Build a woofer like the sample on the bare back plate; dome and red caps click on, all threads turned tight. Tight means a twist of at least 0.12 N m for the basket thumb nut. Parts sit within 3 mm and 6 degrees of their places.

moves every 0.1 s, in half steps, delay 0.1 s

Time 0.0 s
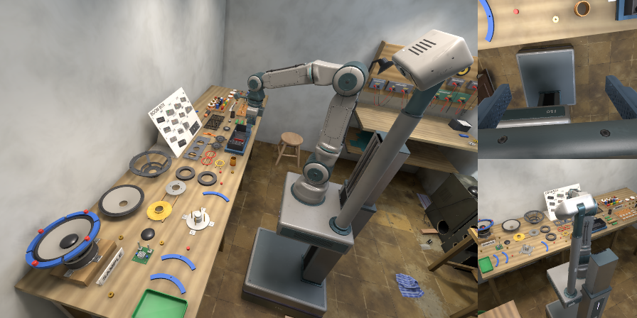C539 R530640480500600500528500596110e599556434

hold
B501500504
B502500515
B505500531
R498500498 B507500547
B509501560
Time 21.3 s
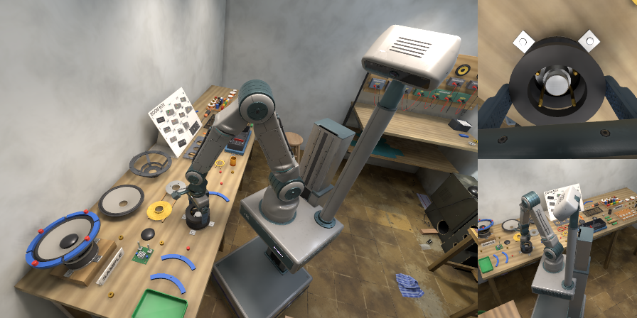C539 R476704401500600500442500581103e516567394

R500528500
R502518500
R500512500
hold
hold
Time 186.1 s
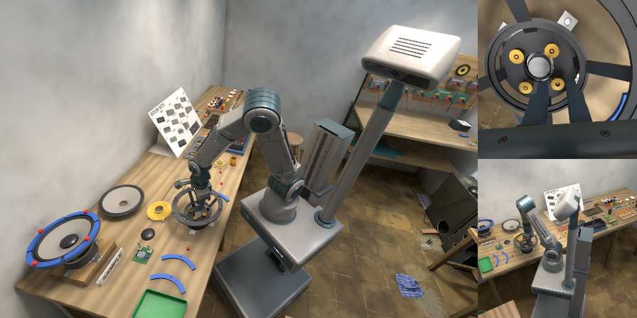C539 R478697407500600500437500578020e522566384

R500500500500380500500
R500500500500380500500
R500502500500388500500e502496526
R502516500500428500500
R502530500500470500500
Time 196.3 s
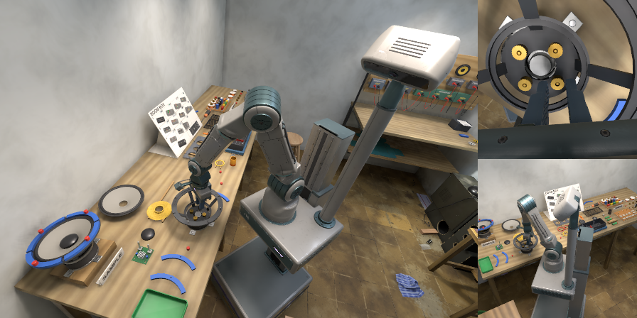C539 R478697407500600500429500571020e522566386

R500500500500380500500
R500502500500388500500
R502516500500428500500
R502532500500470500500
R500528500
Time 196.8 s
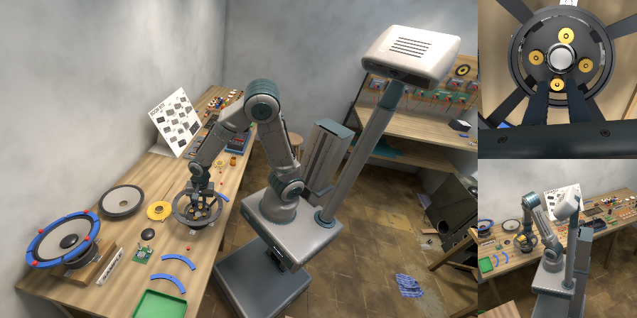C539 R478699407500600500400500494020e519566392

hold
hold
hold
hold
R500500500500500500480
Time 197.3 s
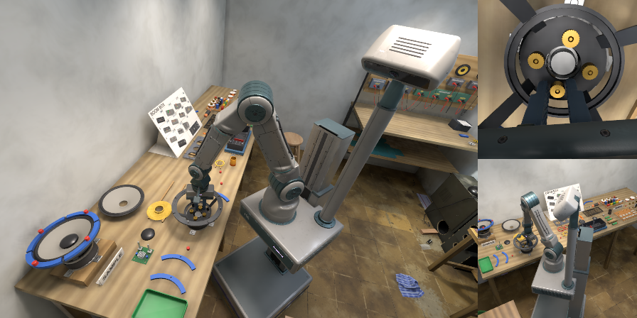C539 R478702407500600500400500493020e518567392

hold
hold
hold
R500500500500526500500
R500500500500570500500e498506474
R500500500500604500500
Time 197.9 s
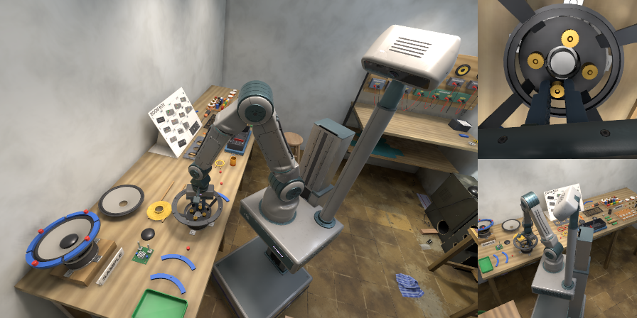C539 R478702407500600500400500505015e518567390

R500500500500618500500
R500500500500620500500
R500500500500620500500e496514454
R500500500500620500500
R500500500500620500500
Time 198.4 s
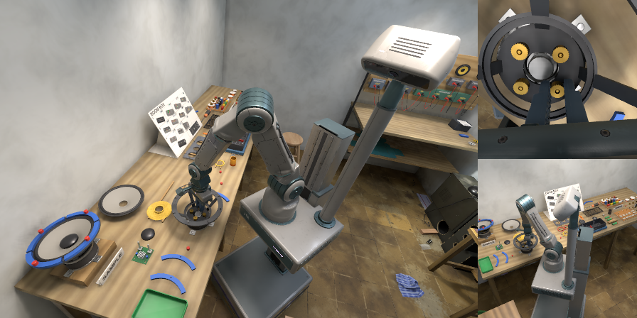C539 R478702407500600500452500588015e517570380

R500500500500620500500
R500502500500618500500e494524447
R500502500500618500500
R500502500500620500500
R500502500500620500500e492532445
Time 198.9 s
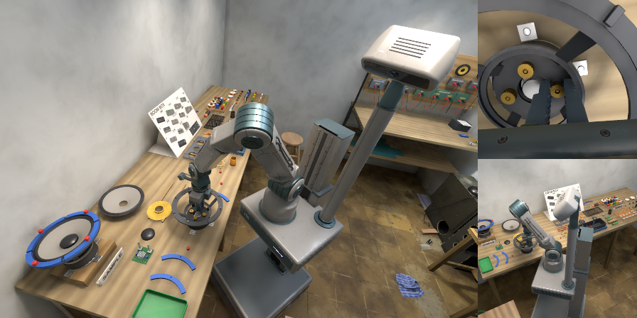C539 R478702407500600500551500586015e516575367

R500502502500620500500
R500502502500620500500
R500502502500620500500e492540445
R502502502500620500500
R502502502500620500500
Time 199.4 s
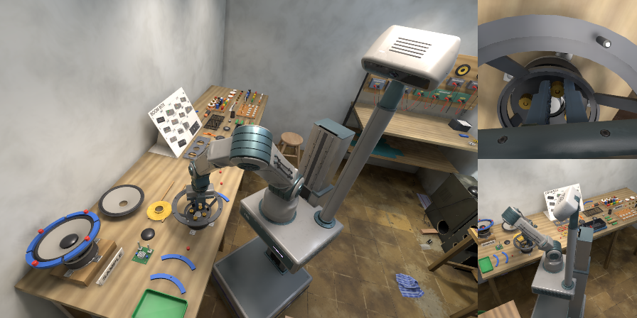C539 R478702407500600500600500499015e515584354

R500502502500594500510
R500502502502550498505
hold
R502500500500502500500
R502490500498474500500e507488507
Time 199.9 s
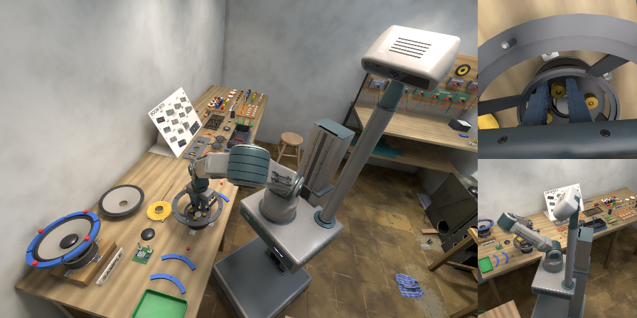C539 R478702408500600500585500448020e514588350

R500472500500430500500e522466522
R498468500500394500500e529450538
R500480500500382500500e522448550
R500496500500380500500e512458555
R498500498500380500500
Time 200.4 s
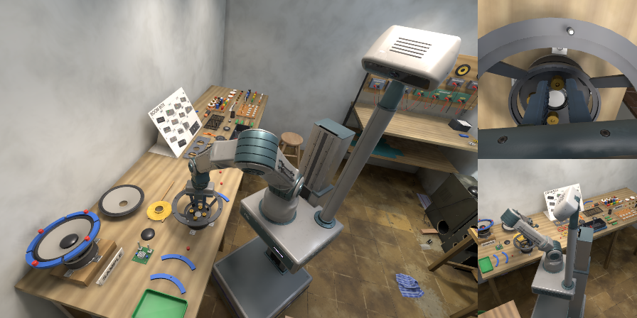C539 R478697408500600500599500517020e519578359

R500500498500380500500
R500498500500380500500
R500500500500380500500e506474553
R500500500500380498500
R500500498500380498500
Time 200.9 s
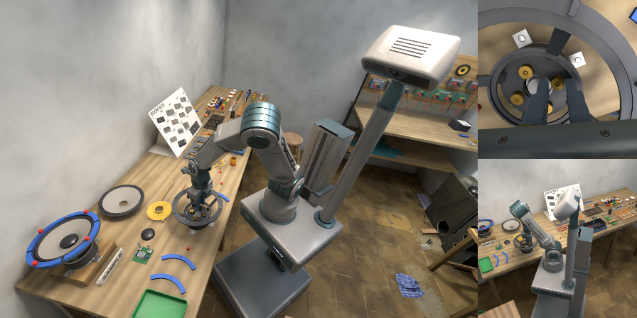C539 R478697407500600500535500594020e521570373

R500498500500382500500
R500498500500382500500
R502500500500380500500e505488541
R500500498500380500500
R502500500500380500500
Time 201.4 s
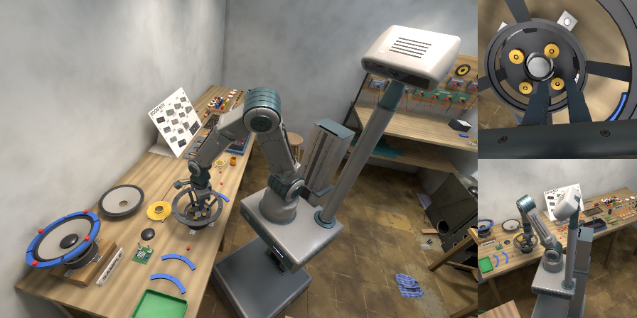C539 R478697407500600500437500577020e522566384

R500500500500380500500
R500500500500382500500
R500510500500406500500e492500521
R502526500500450500500
R502532500
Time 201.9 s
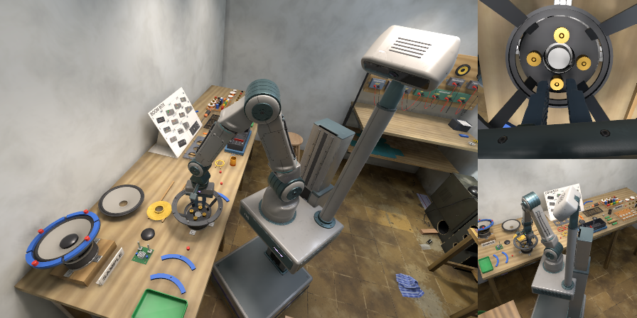C539 R478699408500600500400500496020e521566391

R500520500
hold
hold
hold
R500500502500500500480
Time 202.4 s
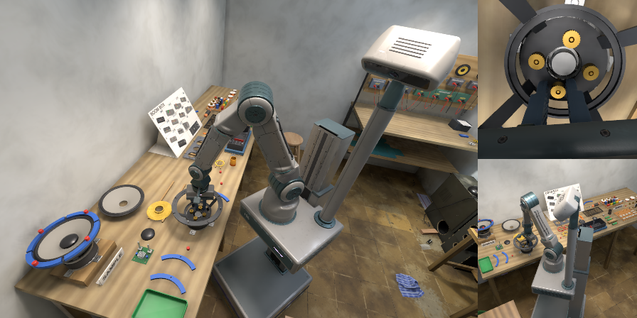C539 R478702407500600500400500494020e518567392

hold
hold
hold
R500500500500508500500
R500500500500546500500
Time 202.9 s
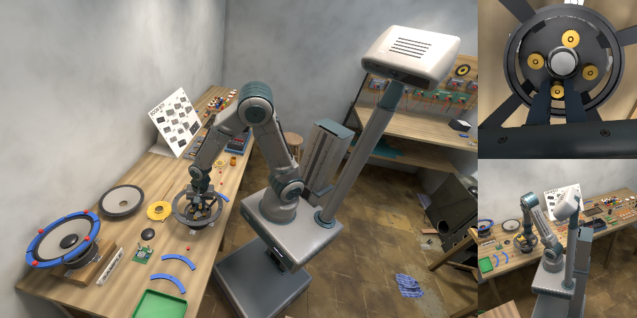C539 R478702407500600500400500495014e518567391

R500500500500588500500
R500500500500614500500
R500500500500620500500e495510457
R500500500500620500500
R500500500500620500500
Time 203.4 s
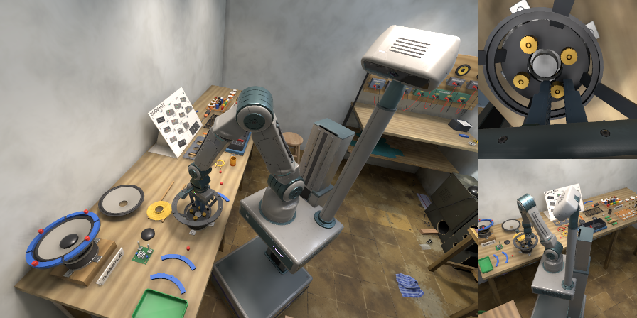C539 R478702407500600500435500576014e517569383

R500500500500620500500e496516452
R500500500500620500500
R500500500500620500500
R500500500500620500500e496524448
R500500500500618500500
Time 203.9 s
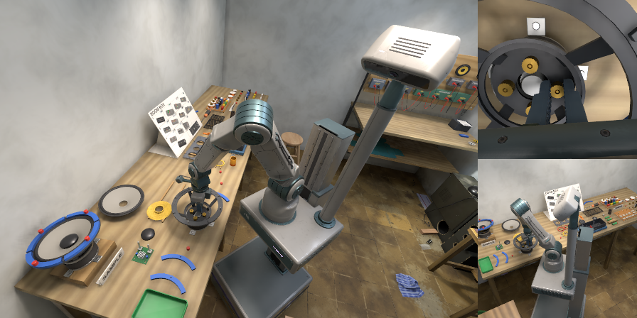C539 R478702407500600500533500594014e516573371

R500500500500618500500
R500500502500620500500e492532445
R500500502500620500500
R500500502502620500500
R502500502502620500500e494540447
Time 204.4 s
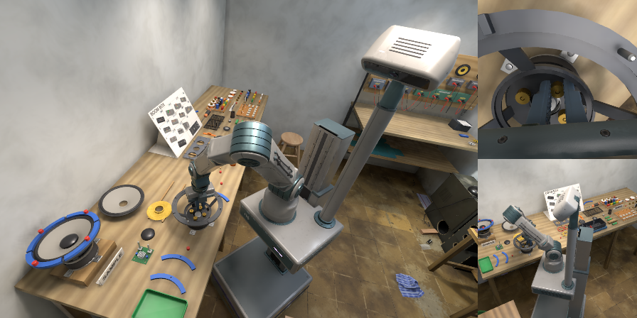C539 R478702407500600500598500520014e515581358

R502500502500620500500
R500500502500612500510
R500500502500574500506
Re497516482
hold
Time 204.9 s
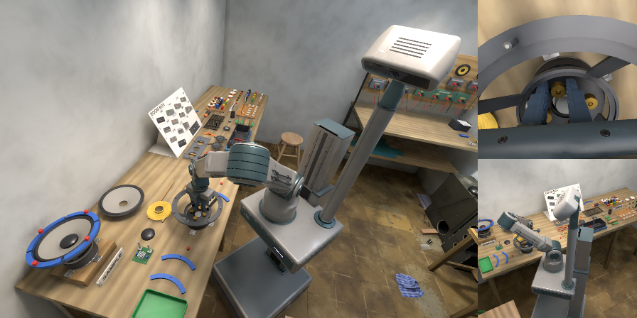C539 R478702408500600499585500448020e514588350

R502498500500492498500
R500482500500454500500
R500468500500410500500
R500472498500386500500
R500488500500380500500
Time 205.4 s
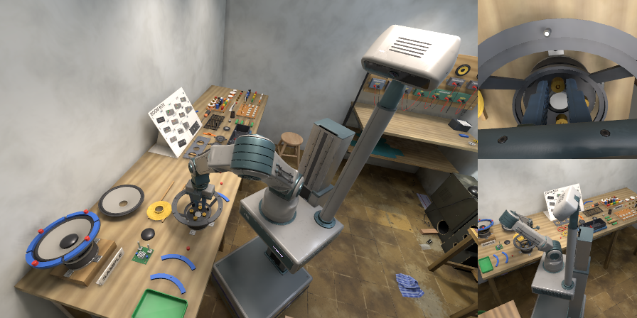C539 R478698408500600500600500496020e518581355

R498498500500380500500e512462553
R500498500500380500500
R500498498500380500500
R500500500500380500500
R500500502500380500500e504476550
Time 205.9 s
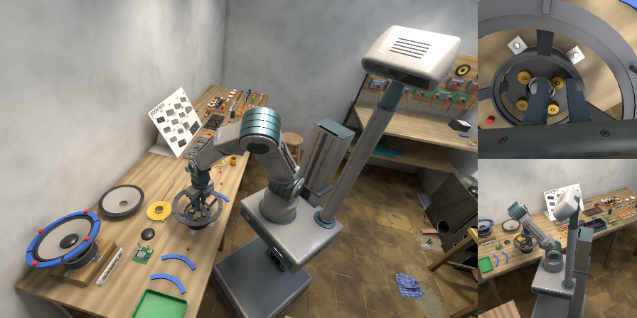C539 R478697407500600500554500584020e520572370

R500500500500380500500
R500500498500380500500
R500500500500382500500
R500498500500382500500
R500498498500380500500e505488537
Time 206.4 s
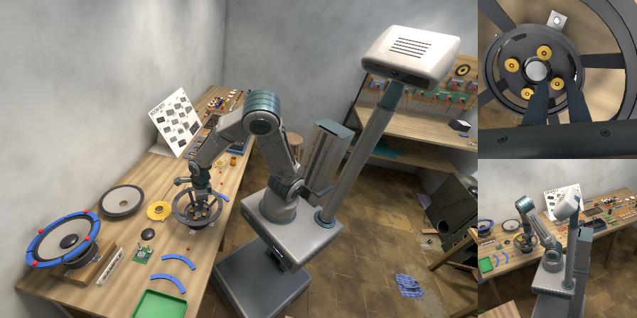C539 R478697407500600500455500589020e522567382

R500500498500380500500
R500500500500380500500
R502500502500382500500
R502502502500388500500
R500518500500426500500
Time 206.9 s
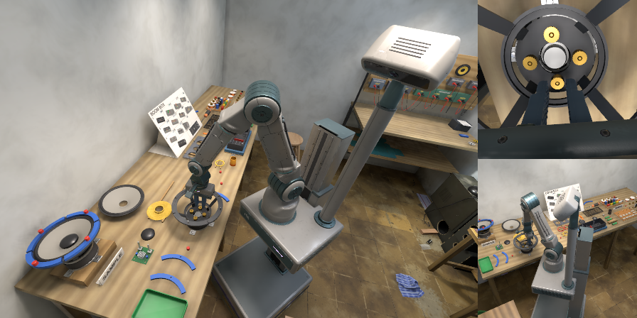C539 R478697408500600500400500507020e522565391

R500534498
R500530500
hold
hold
hold
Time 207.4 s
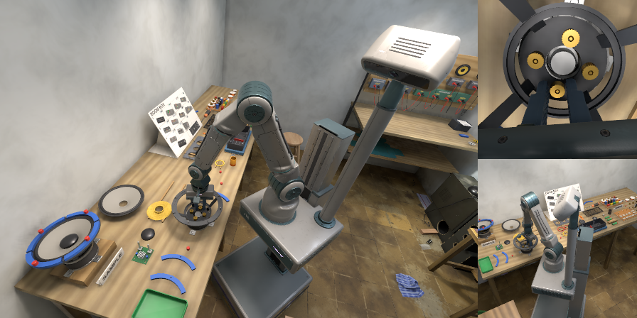C539 R478702408500600500400500494020e518567392

hold
R500500500500500500480
hold
hold
hold
R500500498500524500500
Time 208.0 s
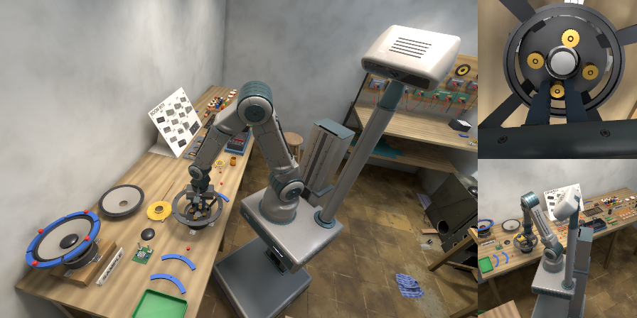C539 R478702408500600500400500494015e518567392

R500500498500568500500e498504472
R500500498500604500500
R500500500500618500500
R500500500500620500500
R500500500500622500500e498514454
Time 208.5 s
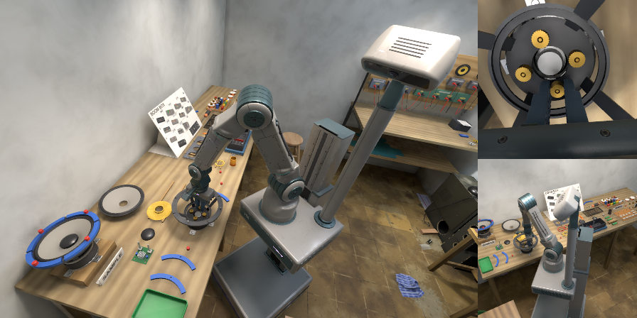C539 R478702407500600500420500560015e517568385

R500500500500620500500
R500500500500620500500
R500500500500620500500
R500500500500620500500e494524445
R500500500500620500500
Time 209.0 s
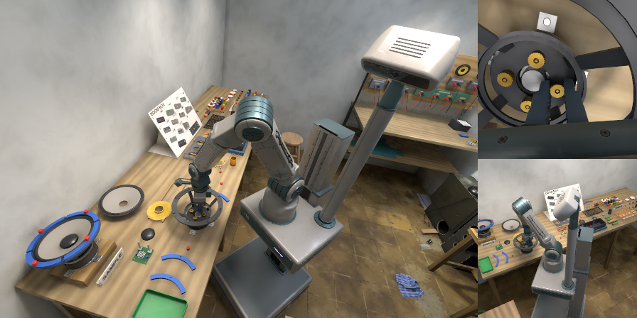C539 R478702407500600500512500599015e517573373

R500500500500620500500
R500500502500620500500
R500500502500620500500e493534443
R500500502500620498500
R500500502502618498500
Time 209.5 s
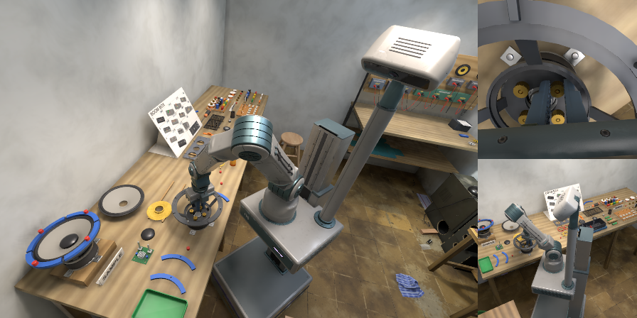C539 R478702407500600499592501539015e515580359

R500500502502620500500
R500500502502620500500e494542451
R500500502500594500510
R500500502500550500505
hold
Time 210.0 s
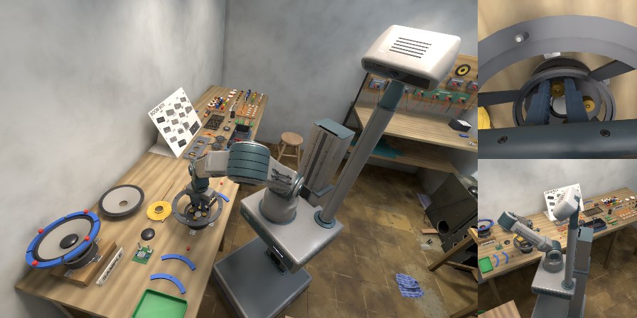C539 R477702407500600499587500450022e514588350

hold
R502490500502474500500
R502472500500430500500e526466520
R500466500500396500500
R498480500500382500500
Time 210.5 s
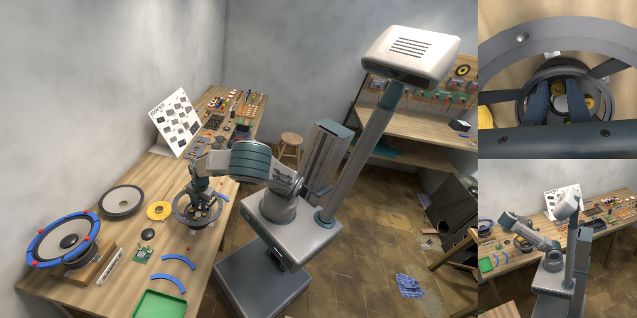C539 R478699408500600500597500476020e518583354

R498494500500380500500
R500500500500380500500e508462555
R500500500500380500500
R500500498500380500500
R500500500500380500500
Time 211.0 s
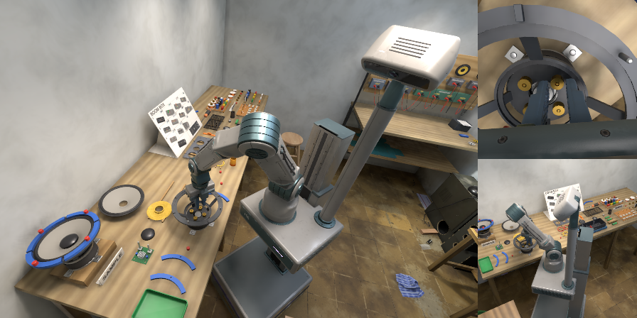C539 R478697407500600500570500571020e520573368

R500500500500380500500e506476549
R500500498500380500500
R500498498500380498500
R502498500500382500500
R500500500500382500500
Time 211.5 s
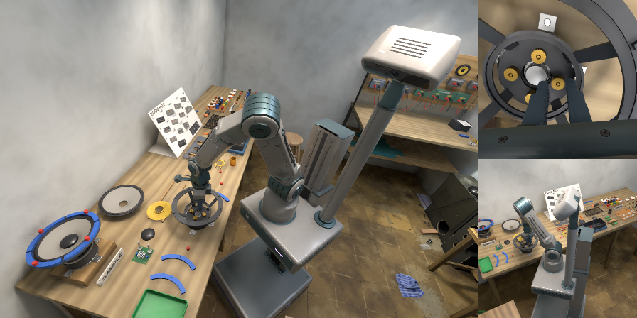C539 R478697407500600500473500596020e522567381

R500500500500380500500e503490536
R500500500500380500500
R500500500500380500500
R502500500500380500500
R500510500500406500500
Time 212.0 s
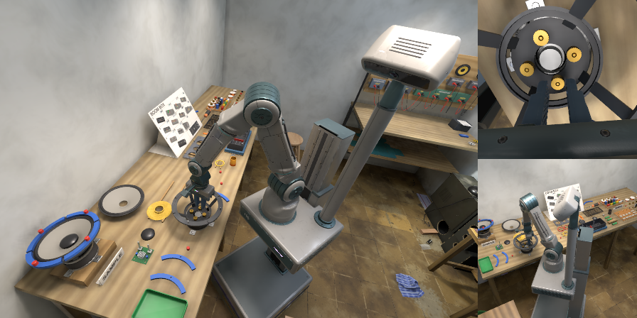C539 R478697407500600500403500526020e522565390

R502528500500450500500
R500534500
R500520500
hold
hold
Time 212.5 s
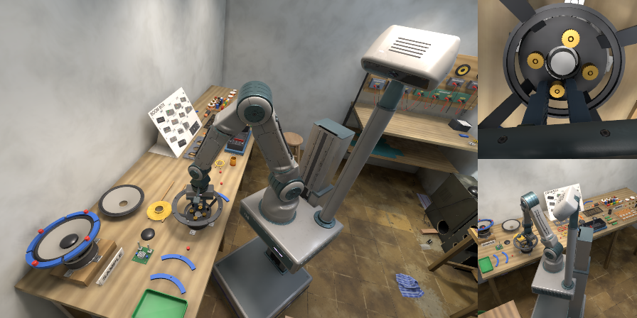C539 R478702408500600500400500493020e518567392

hold
R500500500500500500480
hold
hold
hold
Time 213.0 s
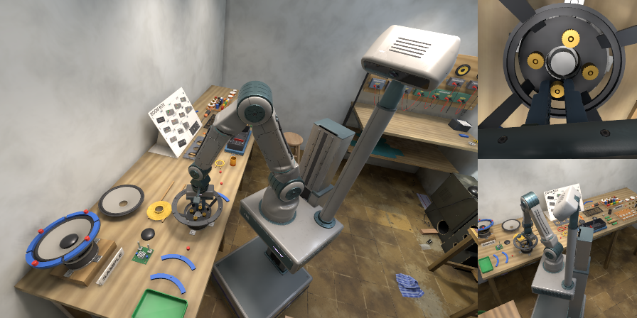C539 R478702407500600500400500493014e518567392

R500500500500506500500
R500500500500538500500
R500500500500574500500e498506470
R500500500500596500500
R500500500500600500500
R500500500500600500500
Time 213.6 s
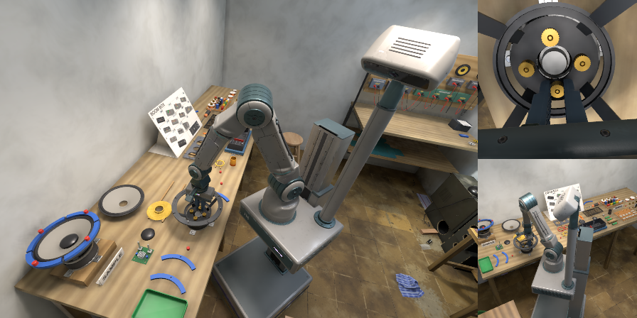C539 R478702407500600500410500543014e518568386

R500500500500600500500
R500500500500600500500e495512459
R500500500500600500500
R500500500500600500500
R500500500500600500500
